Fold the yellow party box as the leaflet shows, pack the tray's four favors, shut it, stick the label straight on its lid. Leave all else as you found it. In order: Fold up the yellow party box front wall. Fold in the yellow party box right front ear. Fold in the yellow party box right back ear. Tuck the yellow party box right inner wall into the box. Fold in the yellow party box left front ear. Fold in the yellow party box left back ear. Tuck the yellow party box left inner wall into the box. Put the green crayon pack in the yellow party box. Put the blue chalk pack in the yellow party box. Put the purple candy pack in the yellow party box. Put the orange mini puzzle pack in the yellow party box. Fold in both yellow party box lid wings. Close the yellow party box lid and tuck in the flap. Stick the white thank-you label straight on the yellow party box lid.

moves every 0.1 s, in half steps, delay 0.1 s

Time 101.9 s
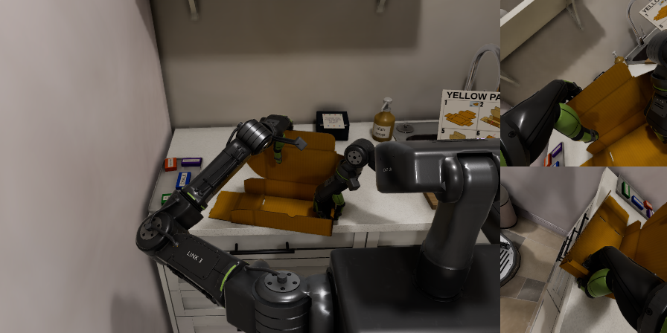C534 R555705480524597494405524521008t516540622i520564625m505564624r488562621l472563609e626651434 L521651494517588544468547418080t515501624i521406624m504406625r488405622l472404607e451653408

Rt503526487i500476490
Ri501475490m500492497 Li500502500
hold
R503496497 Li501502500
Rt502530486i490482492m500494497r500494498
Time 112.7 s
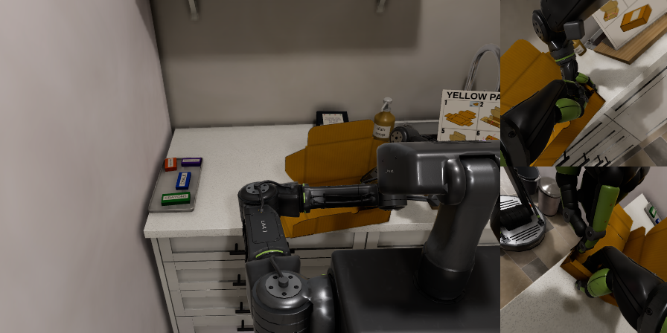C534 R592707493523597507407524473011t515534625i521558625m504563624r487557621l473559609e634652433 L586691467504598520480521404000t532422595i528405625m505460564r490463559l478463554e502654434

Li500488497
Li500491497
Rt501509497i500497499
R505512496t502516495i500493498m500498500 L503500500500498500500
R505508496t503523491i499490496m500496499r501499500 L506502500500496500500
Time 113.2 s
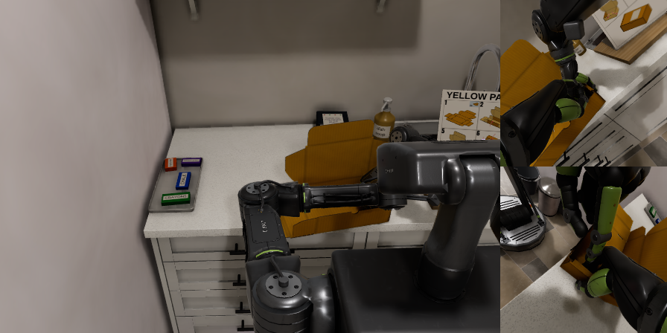C534 R592707493523597507407524473011t515535624i521558625m504563624r487557621l473559609e634652433 L586691467504598520480521404000t532422595i529391622m505460564r490463559l478463554e502654434

R506506498t503523491 L506502500500496500500
R505502496i499489496l500499500 L506502500500496500500
R502500496t502521492r500499500 L506502500
R502498496 L506502500500498500500
hold
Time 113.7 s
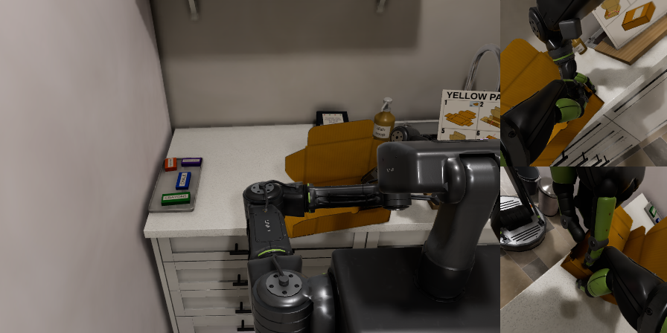C534 R593707493523597507407524473007t515538624i520559625m504559624r488557621l473558609e634652433 L588693468503598520484520403000t532422595i529391622m505460564r490463559l478463554e505654434

Ri500487495m500499499r500498499 L500498497502498499500
hold
L499498498500500500500
L499498498
hold
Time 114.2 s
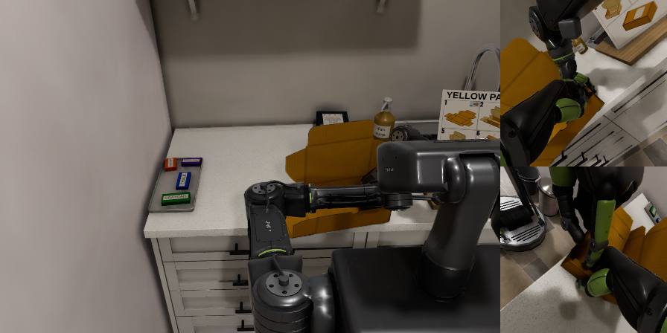C534 R593707493523597507407524473006t515538624i521559625m504559623r488556621l473558609e634652433 L588693468503598520484521403000t532422595i529391622m505460564r490463559l478463554e505655434

hold
Rt502516494i499491497r500499500 L499504496
Rt501513496i499492498m500501501 L500508494
Rt501510496i500493498m500502501 L499514493
Rt501509497i500494498 L498516494
Rt501508498i500494499m500502501 L498516494
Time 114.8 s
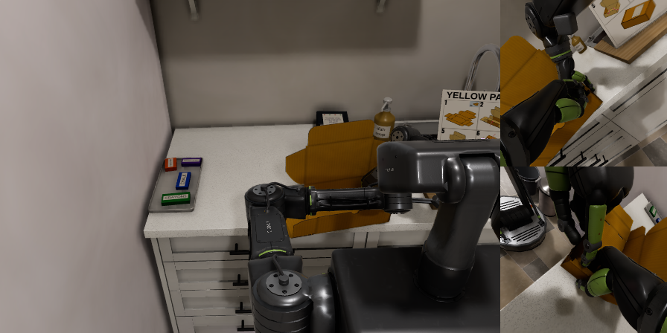C534 R593707493523597507407524473008t515537624i521559625m504560624r488556621l473558609e634652433 L588695467503598520484521403000t532422595i529391621m505460564r490463559l478463554e505656434

Rt501508498i500495499 L499516496
Rt501507498r499500500 L498522494
L496526495
Rt501507498 L496530498i501505502
R499502498r501500500 L496534498
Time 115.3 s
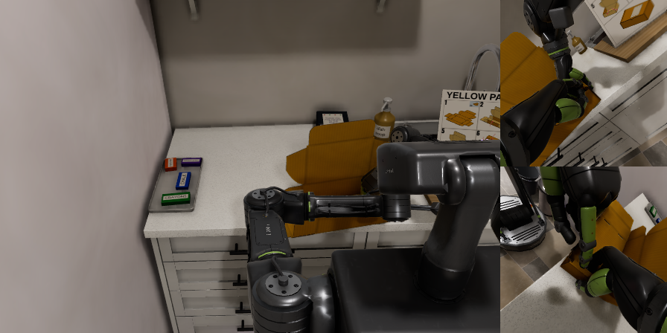C534 R593707493523597507407524473010t515535625i521558625m504562625r487556621l473558609e634652433 L588698466505597524484524404000t532422595i529383618m505460564r490463559l478463554e504659433

R499504498m500501500 L494538500i500510504
Ri500497499 L494540500i499513506
L494536500i499516507
Li499518508
Li499523510
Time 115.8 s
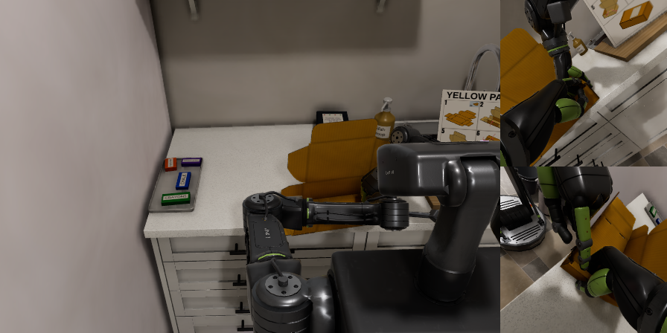C534 R593707493523597507407524473011t515534625i521558625m504563625r488556621l473558609e633652433 L588700466507596527485528405000t532422595i530377615m505460564r490463559l478463554e503661433

Li499525510
L496530501i498526510
L494536500i498528510e506500500
R502504499 L492544497i498529510
L489550493i498531511
L491552492i498531511
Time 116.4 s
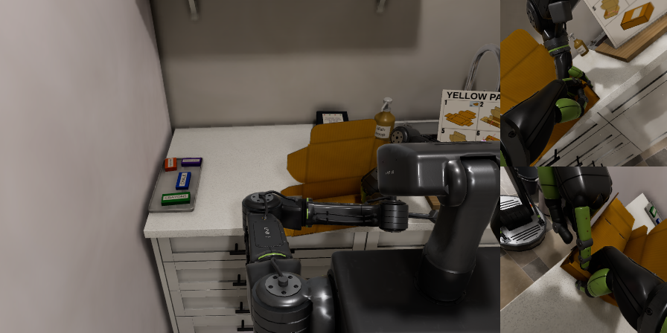C534 R593707493523597507407524473011t515534625i521558625m504563625r488556621l473558609e633652433 L588700466508596528485529406000t532422595i530377615m505460564r490463559l478463554e503660433

L492550494i497537512
Li496540513
Rt503508497 Li495543514
Li495546514
Rt503511497i499496499m500499500 L496540498i494548514
Rt503519493i499492497m500497499r500499500 L498526501i494549513
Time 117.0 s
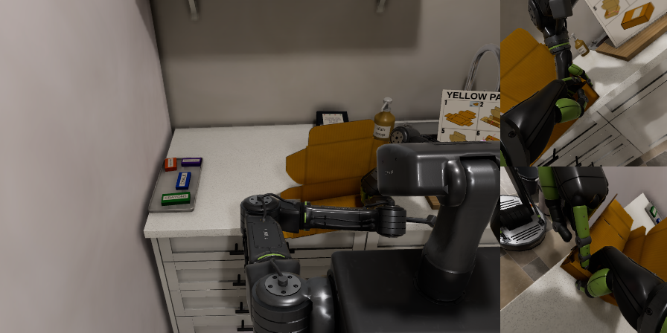C534 R593707493523597507407524473011t515535624i521558625m504563625r488556621l473558609e634652433 L587701465509595530486531406000t532422595i531373613m505460564r490463559l478463554e502662432

Rt504528488i499487495m500494498r500498499 L501510504
L502496506i495544512
Ri500486495r500498499 L503490503i495541509
L503484500i496535507
Ri499485494 L503480500i497531505e512476505
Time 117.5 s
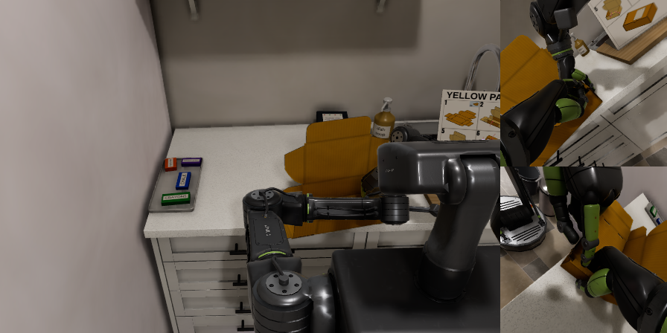C534 R593707493523597507407524472006t516537624i521558625m504558623r488555621l473558609e634652433 L588696468506596526485527405000t532422595i529391622m505460564r490463559l478463554e504658433

Rt503526489 L500490497i498524502
L500494497i500497500
L498508494i501492499
R497504497 L498516491i501490499
L495522491i501491499
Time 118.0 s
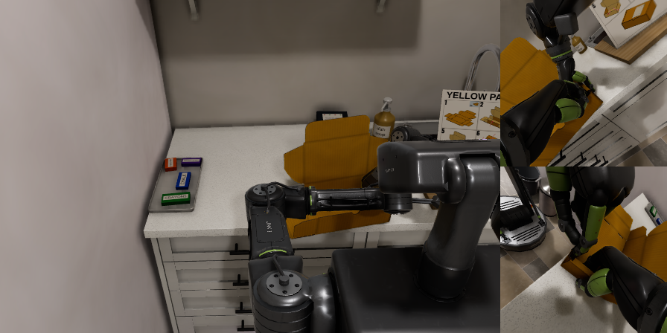C534 R593707493523597507407524473005t516538624i520558625m504558623r488555621l473558609e634652433 L588696467503598521484521403000t532422595i527409626m505460564r490463559l478463554e505657433

R497506497 L495522494i501489498
L495522494i501489497
R497508497 L495520494i501490497
L495520494i501492497
R497510497 L495522494
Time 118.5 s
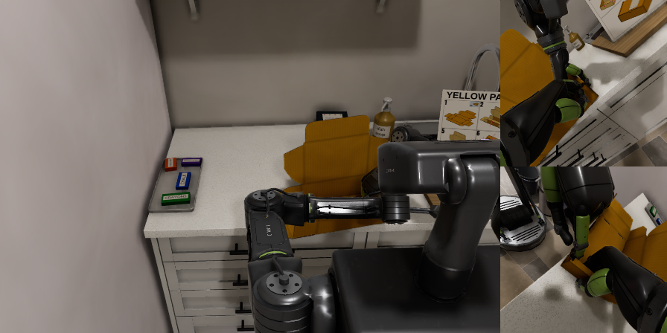C534 R593707493523597507407524473005t516538624i520558625m504558623r488555621l473558609e634652433 L588701466503598520484521403000t532422595i528395623m505460564r490463559l478463554e504660433

R497512497 L495522494
L495522494
L495518494
R499512498 L496514495i500502501
hold
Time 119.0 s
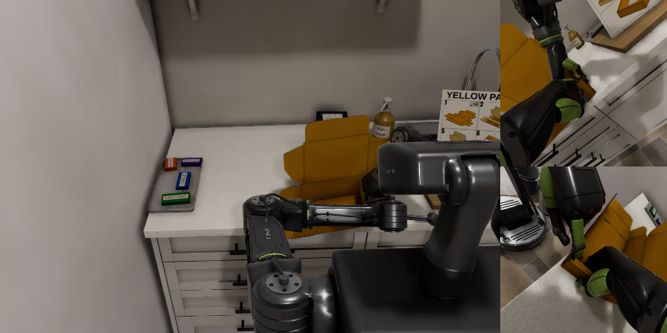C534 R593707493523597507407524473004t516538624i520557624m504557623r488555621l473558609e634653433 L587705465504598522485522404000t532422595i529385619m505460564r490463559l478463554e503662432

Li501504502
Rt502522491i500488495 L497506497i501505503
Rt501517494i500490497m500501500r500499500 L497482497i501506503e501482504
Rt501514496i500492498r500500501 L499456498i500507504e504468507
Rt500512497i500493499m500502501 L500436500i499508504e502460509
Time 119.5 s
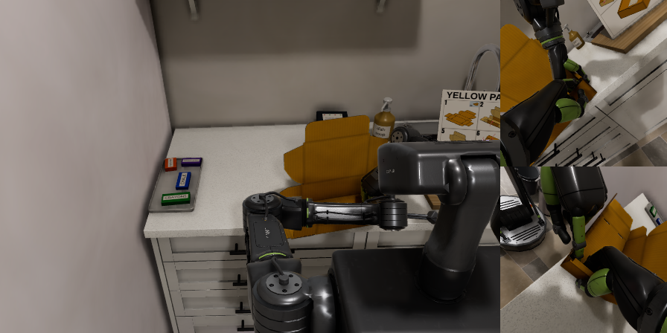C534 R593707493523597507407524472006t516537624i521557625m504558623r488554621l473558609e634653433 L587701465504598521485521403000t532422595i530389621m505460564r490463559l478463554e503659433

R500512497t500510497i500495499m500503502 L500432503i499504502
Rt500510497 L506458510i499500500
Rt500509497i499496499 L513490518i500498499
Ri499497499 L510502515
Rt500509497m500501500 Li500499499
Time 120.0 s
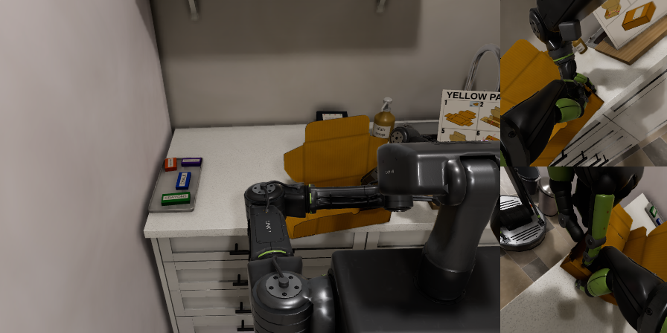C534 R592707493523597507407524473008t516535625i521556625m504560625r488555622l473558609e634653433 L588693468503598520484521403000t532422595i529391622m505460564r490463559l478463554e505655434

Rt500508498i500498499
hold
L499500498
Rm500502501 L500506497
L500512494
L500514494
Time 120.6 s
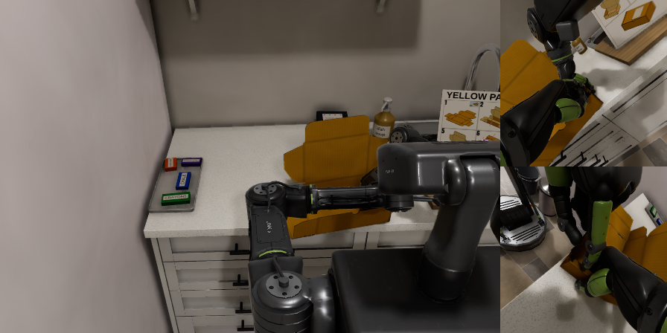C534 R592707493523597507407524472008t516535625i521556624m504560624r488555622l473558609e634653433 L589694468503598520484521403000t532422595i529390621m505460564r490463559l478463554e505655434

L499516496
L496518495
L496522495
L496528495
L496532495i500504502
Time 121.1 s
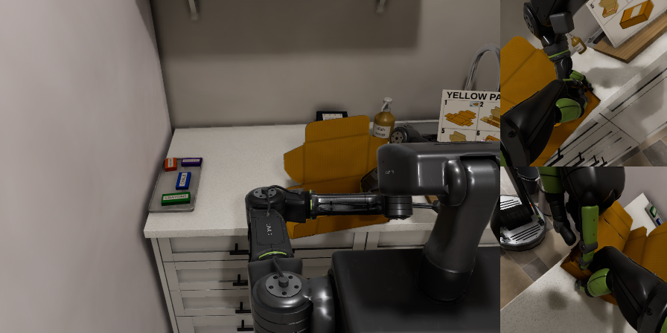C534 R592707493523597507407524473008t516535625i521556624m504561624r488555622l473558609e634653433 L589697467505597522484523404000t532422595i529385619m505460564r490463559l478463554e505657433

L495536497i500505502
L493538498i500508504
L492542497i499511506
L493544498i499515507
L493540501i498518509
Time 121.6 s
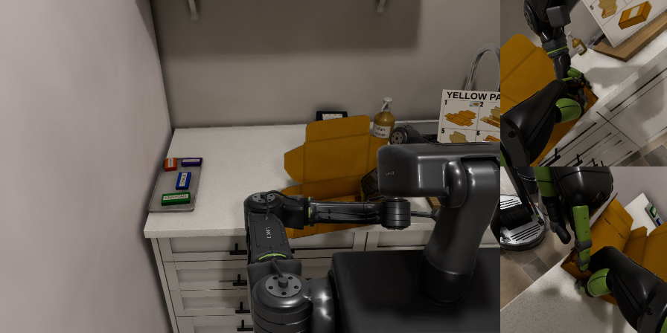C534 R592707493523597507407524473008t515535625i521556624m504561624r488555622l473558609e633653433 L589700465507596526484527405000t532422595i531374613m505460564r490463559l478463554e504660433

L493536504i498522511
Li497525512
hold
Li496528512
L490538501i496530513
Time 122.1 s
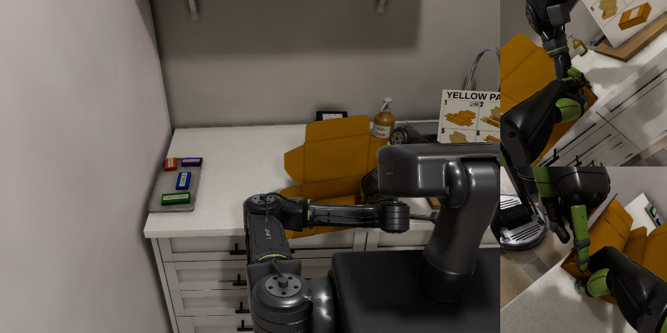C534 R592707493523597507407524473008t515535625i521556624m504561624r488555622l473558609e633653433 L589700465507596528485529405000t532422595i531374613m505460564r490463559l478463554e504661432

L486540499i496532513
L483544496i496534513
L483544496i495537514
L482546494i493539514e496504498
L481548493i492541514
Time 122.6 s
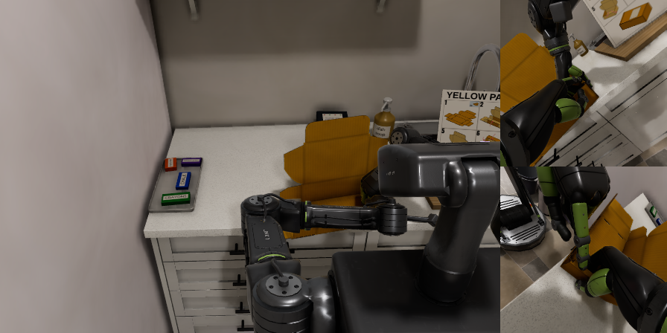C534 R592707493523597507407524473008t515535625i521557624m504561624r488555622l473558609e633653433 L587701465508595529484530406000t532422595i534373612m505460564r490463559l478463554e502662432

Li491543514
hold
L490542495i491543513
hold
hold
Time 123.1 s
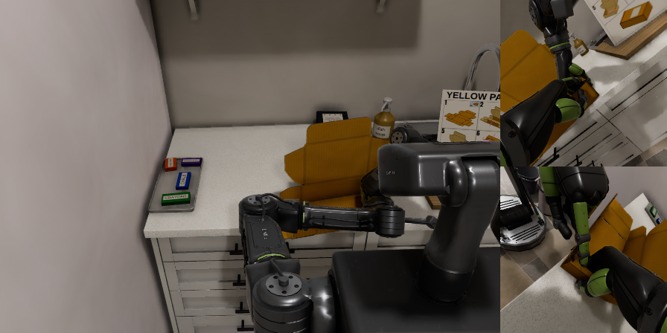C534 R592707493523597507407524473008t515535625i521557624m504561624r488555622l473558609e633653433 L586702464508595529485530406000t532422595i533374613m505460564r490463559l478463554e501662432

hold
R502508499t502512496i500496499m500501500 L493508498
R502502499t503523491i499490497m500498499 L497474503
R502498499t505535483i499484493m500494498r500498499 L501448504i492541512
R500494497t505537481i499481491m500492497 L502428499488502505500i498516502e511452509
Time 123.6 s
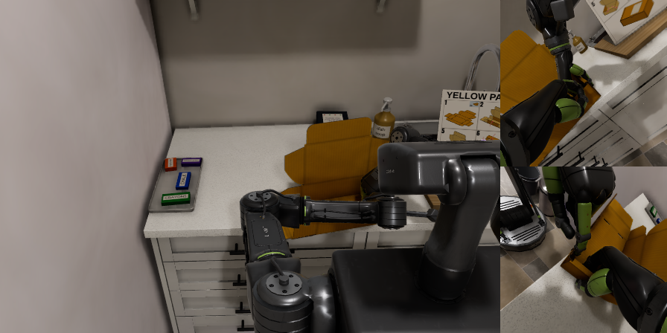C534 R592707493523597506407524472006t516538624i521558625m504560624r488555622l473558609e634653433 L586698465505597524484524404000t532422595i526403625m505460564r490463559l478463554e502660433

R502494496503498500500t504534482i499478490r500494498l500499500 L478438474494510502500i499509501e471458503
R501496492502496499500i498477490r501493497 L446464452494518502500i502495500
R498496489502494499500t503534482 L428484446491524502500i503487499
R497498490500494500500m501495498r501495498 L425490449491526502500i503485498
R498500491500496500500 L426490450493524504500i502487497
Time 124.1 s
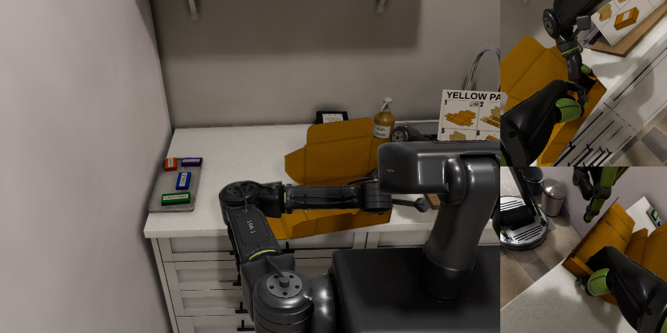C534 R593706492523597508408524469003t516539624i518558625m504557623r488554621l473557609e635652432 L575688456505599516470517406000t532422595i526405626m505460564r490463559l478463554e491652432

R501500492500496500500i502476489 L427490449493524504500i502490497
R502498490502494499500 L429488448491524502500i501492497e407486456
R502498490 L429490450491524502500
R499502493t502534482r500499499 L421498463493526504500
R499508496500498500500 L411506479494528505500
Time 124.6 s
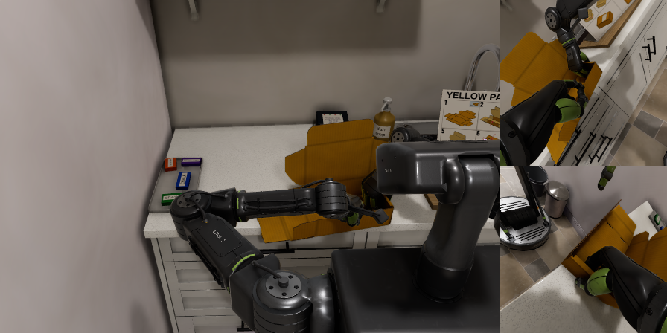C534 R593707490522597509409524466003t518539624i521559625m504557623r488553621l473557609e637653432 L556686444505599509450511414000t532422595i528391622m505460564r490463559l478463554e466650421

R500512497 L406510488494530505500
R500516497i498477489m500497498r500497499 L404510490494530505500
R500520497t501535481i498479490 L407510490494528505500
R502526499 L407510490494530505500e441482403
R503530497t502537480i497481492m500497499r501500500 L407510490494530505500
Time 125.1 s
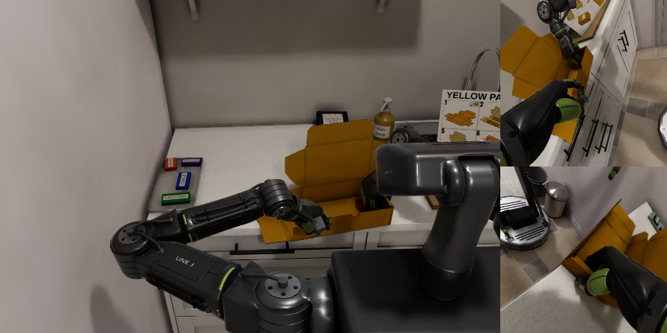C534 R592707490521597509409523466003t519538624i525557625m504555622r488552620l473557609e636654432 L530688440503600503429504430000t532422595i528391621m505460564r490463559l478463554e442649397

R505534493 L413510490494528505500
L449506493497518503500
R505534496 L486502499
Rr500499499
L503500503
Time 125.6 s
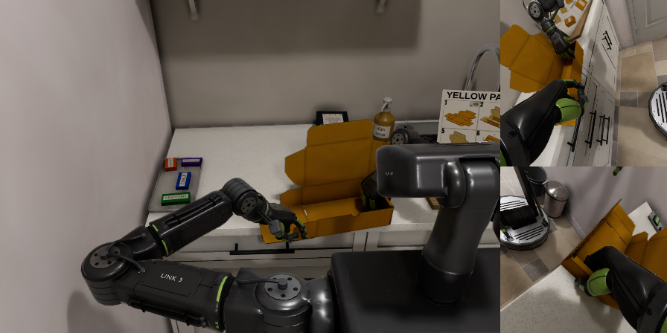C534 R592707490521597509409523466003t519537624i524556624m504554622r489552620l473557609e636654432 L516690438501600500418501442000t532422595i528391621m505460564r490463559l478463554e435646380

L501500504
L500512516500502503500
L503524529498504501500
L504528536500506500500
L504528536500506500500
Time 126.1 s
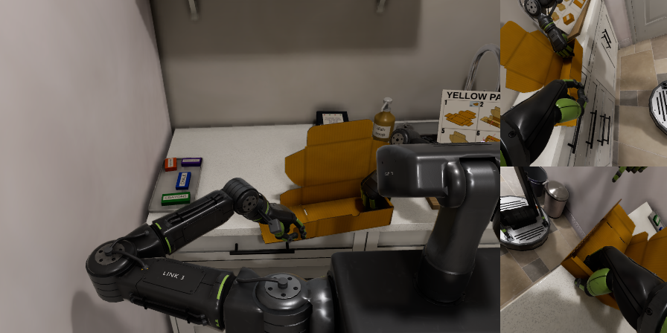C534 R592707490521597509409523466003t519537624i524556624m504554622r488551620l473557609e636654432 L516694443500600500417500445000t532422595i528391621m505460564r490463559l478463554e436648384

L503528534500504500500
L503530534500504500500
L503530534500506500500
L501526536500506500500
L495514541500504500500
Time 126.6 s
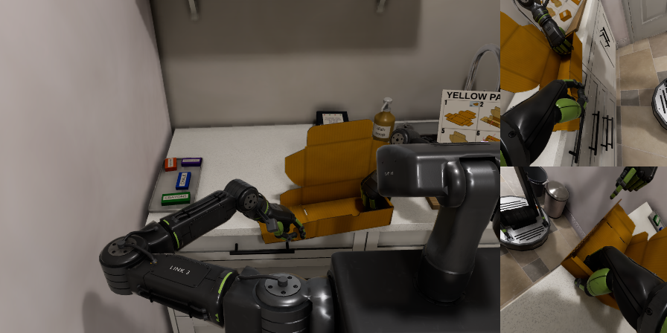C534 R592707490521597509409523466003t519537624i524556624m504554622r488551620l473557609e636654432 L516702452500600500414500449000t532422595i528391621m505460564r490463559l478463554e439651391

L488504547500504500500
L489498554501506502500
L498498557501508502500
L511498553500510500500e526498543
Re499508498 L523498551500510500500i500499500e531500545
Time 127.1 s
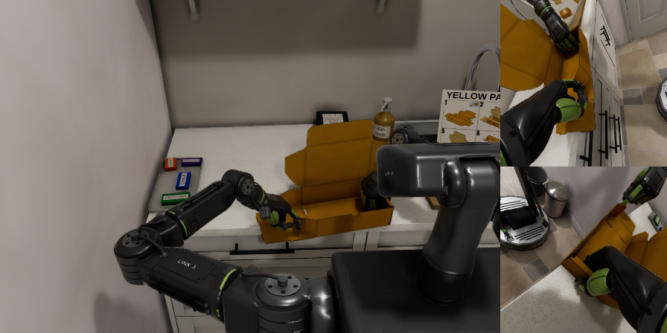C534 R592707490521597509409523466003t519537624i524556624m504554622r488551620l473557609e636654432 L515703464500600500411500454000t532422595i529391621m505460564r490463559l478463554e443653397

L532498546500510500500
L539498540500510500500
L546498529500510500500i499498499
L552494521500510500500
L555492509500510500500
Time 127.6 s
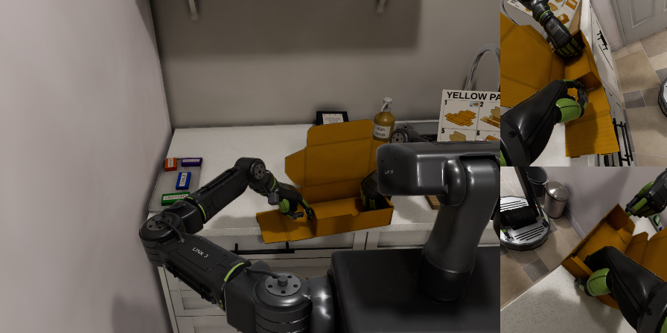C534 R592707490521597509409523466003t519537624i524556624m504554622r488551620l473557609e636653432 L524702474500600499407500463000t532422595i529392622m505460564r490463559l478463554e452654409

L554490496501512502500i500497499
L550490481501512502500
L543492474500512500500
L526496481
L506494495
